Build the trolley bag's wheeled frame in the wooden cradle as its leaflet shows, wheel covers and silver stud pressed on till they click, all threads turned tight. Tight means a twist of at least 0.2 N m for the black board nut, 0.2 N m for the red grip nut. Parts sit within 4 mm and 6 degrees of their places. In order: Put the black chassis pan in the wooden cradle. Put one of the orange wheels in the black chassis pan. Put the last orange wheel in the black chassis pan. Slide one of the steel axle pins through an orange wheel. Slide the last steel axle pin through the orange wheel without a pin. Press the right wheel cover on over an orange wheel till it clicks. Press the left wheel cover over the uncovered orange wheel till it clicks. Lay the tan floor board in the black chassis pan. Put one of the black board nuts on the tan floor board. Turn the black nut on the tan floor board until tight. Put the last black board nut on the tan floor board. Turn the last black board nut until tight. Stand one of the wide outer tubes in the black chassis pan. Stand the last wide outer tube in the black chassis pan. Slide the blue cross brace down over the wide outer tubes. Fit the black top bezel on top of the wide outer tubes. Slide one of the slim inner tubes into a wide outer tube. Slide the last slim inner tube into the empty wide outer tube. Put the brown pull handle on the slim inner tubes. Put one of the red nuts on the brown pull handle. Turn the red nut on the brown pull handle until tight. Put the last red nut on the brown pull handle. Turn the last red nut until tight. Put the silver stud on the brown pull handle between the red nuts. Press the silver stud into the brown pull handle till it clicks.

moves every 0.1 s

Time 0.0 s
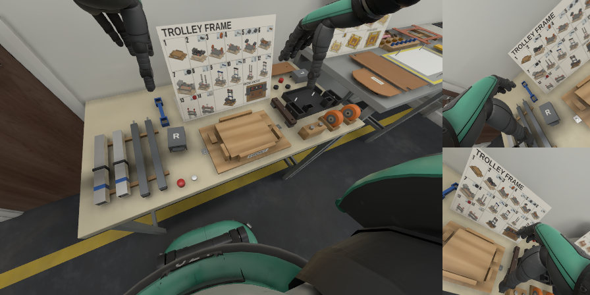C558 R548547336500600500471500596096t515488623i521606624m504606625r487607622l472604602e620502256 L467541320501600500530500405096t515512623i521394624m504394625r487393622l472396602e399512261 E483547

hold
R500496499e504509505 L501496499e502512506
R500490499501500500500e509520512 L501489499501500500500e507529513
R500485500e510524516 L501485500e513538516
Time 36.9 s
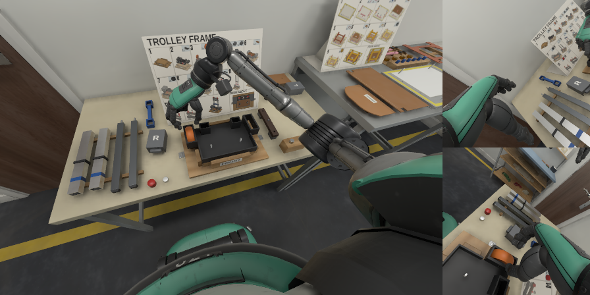C557 R478591331500600498404500472040t515519624i524574625m506574625r490540566l478539560e569571303 L392546300503597526487526404096t515512623i521394624m504394625r487393622l472396602e381556198 E483547

hold
hold
R515499500501500500500t500499500i500501500m500501500
R531500501502500500500e530497493
R547501502503500501500m500501500
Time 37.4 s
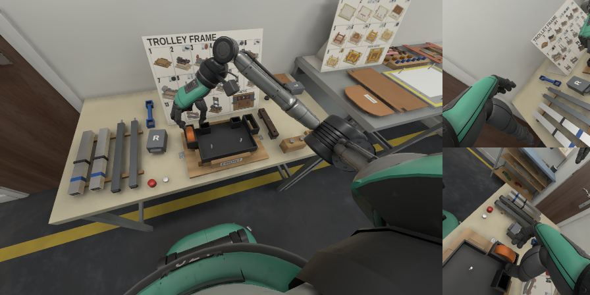C557 R484591331500600499404500472041t515519624i524575625m506575625r490540566l478539560e574570302 L392546300504597526487526404096t515512623i521394624m504394625r487393622l472396602e381556198 E483547

R554501502504500501500
R558501503504500501500
R558501503503500500500
R557501503503501500500
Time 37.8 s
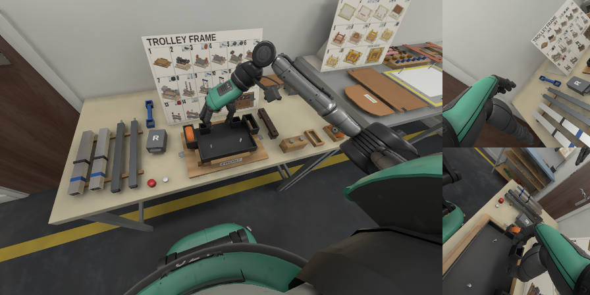C557 R506591333498600505404500473041t515519624i524575625m506575625r490540566l478539560e593567294 L392546300503597526487526404096t515512623i521394624m504394625r487393622l472396602e380556198 E483547

R557501503503501500500
R558501503503500501500
R558502503503500501500
R558502503503500501500
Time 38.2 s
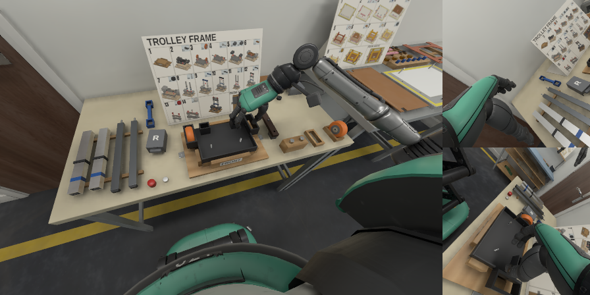C557 R529592334497599510404500474041t515519624i524575625m506575625r490540566l478539560e611558281 L392546300503597526487526404096t515512623i521394624m504394625r487393622l472396602e381556198 E483547

R557502503503500500500
R551501502502500500500e527436475
R542501501501500500500e516414485
R540501501502500500500e504415489
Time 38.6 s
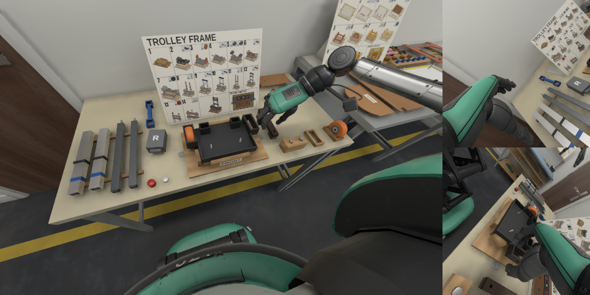C557 R550592335496599514404500474042t515519624i524575625m506575625r490540566l478539560e622533271 L392546300503597526487526404096t515512623i521394624m504394625r487393622l472396602e380556198 E483547

R548501503503501500500e498434487
R556500504504501501500e499458481
R560501503503501502500e500476483
R559502504503501501500e500486487
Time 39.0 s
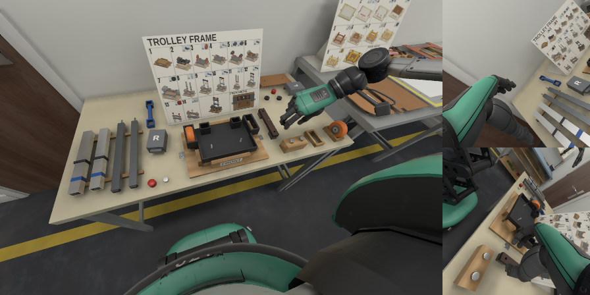C557 R571593337495598520403500475042t515519624i524575625m506575625r490540566l478539560e622512265 L392546300504597526487526404096t515512623i521394624m504394625r487393622l472396602e381557198 E483547

R558501504503500501500e503496487
R558502504503500500500e504503489
R558501503504500501500e504506492
R558502503503500500500e504511494
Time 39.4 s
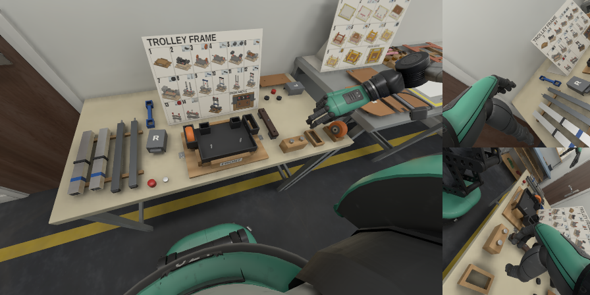C557 R594593339493597525403500475042t515519624i524575625m506575625r490540566l478539560e623512261 L392546300503597526487526404096t515512623i521394624m504394625r487393622l472396602e381557198 E483547

R557501504503500500500
R557502504503501500500
R557502504504501501500
R553502504
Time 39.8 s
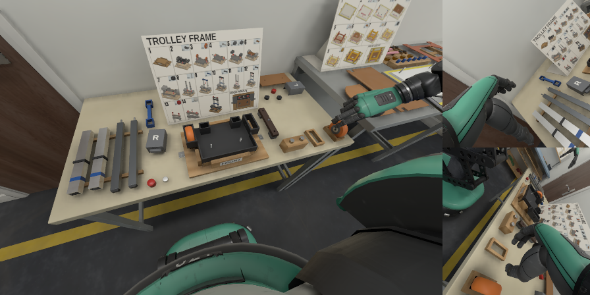C557 R617593340492595530403499476042t515519624i524575625m506575625r490540566l478539560e624517261 L392546300503597526487526404096t515512623i521394624m504394625r487393622l472396602e381556198 E483547

R543501503503500500500
R531501503
R516500502
R505500501
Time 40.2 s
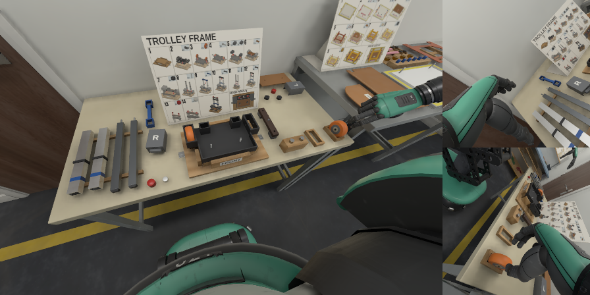C557 R631594341491594532403499476042t515519624i524575625m506575625r490540566l478539560e624523264 L392546300503597526487526404096t515512623i521394624m504394625r487393622l472396602e380556198 E483547

hold
hold
R498511506501498500500
R497522512501497500500
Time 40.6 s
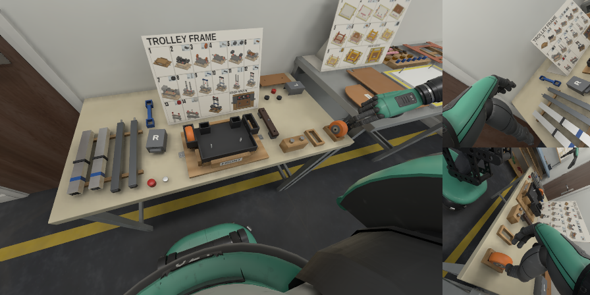C557 R631595342492594533403500475042t515519624i524575625m506575625r490540566l478539560e624524265 L392546300503597526487526404096t515512623i521394624m504394625r487393622l472396602e381556198 E483547

R496527513501497500500
R498522511501498499500
R498518508
R498515506
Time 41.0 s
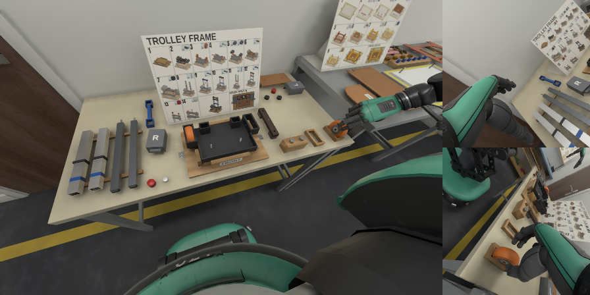C557 R629604346491594533404500472042t515519624i524575625m506575625r490540566l478539560e622533270 L392546300503597526487526404096t515512623i521394624m504394625r487393622l472396602e380556198 E483547

R499509503
hold
hold
R500500500t500503500i500497500m500497500
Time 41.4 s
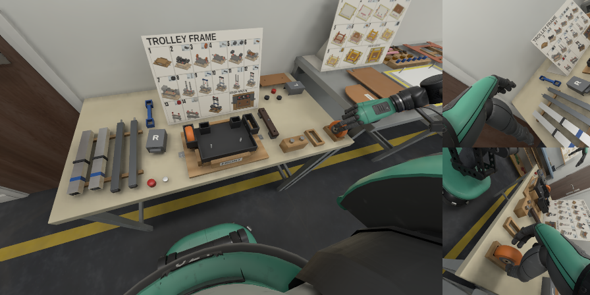C557 R629607347491594533404501472041t515519624i524575625m506575625r490540566l478539560e622535271 L392546300503597526487526404096t515512623i521394624m504394625r487393622l472396602e380556198 E483547

Rt500509500i500491500m500492500
Rt500512500i500488500m500488500
Rt500506500i500494500m500494500
Rt501510497i499495498m500495498r500500499l501500499
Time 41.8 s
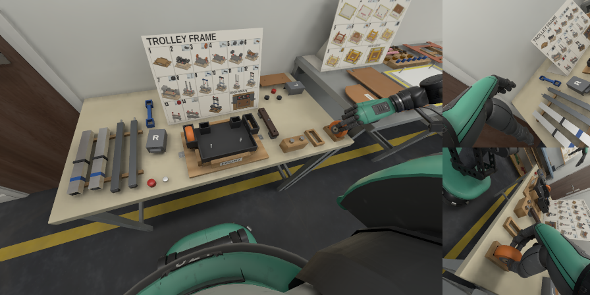C557 R629607347491594533404501472022t515528625i524565626m506565625r490540566l478539560e622535271 L392546300503597526487526404096t515512623i521394624m504394625r487393622l472396602e380556198 E483547

Rt502524491i498488496m499490495r500500497l501500498
Rt504536484i497481493m499483492l501500497
Rt504535484i497480493m499482492r500500497
Rt504535484r500500497l500500498
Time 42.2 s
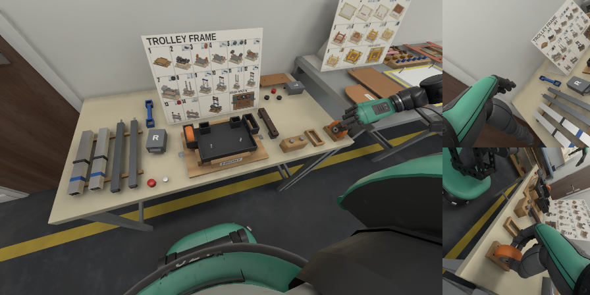C557 R629607347491594533404501472018t515531624i524564625m506564624r490540563l479540557e622535271 L392546300503597526487526404096t515512623i521394624m504394625r487393622l472396602e380556198 E483547

Rr500500497l500500498
R500498500t504534485i497482494m499484493r500500497l500500498
R500493500t504531486i497484494m499485493r500501497l501501498
R500487499t504529488i498485494m499486494r500501497l501501498
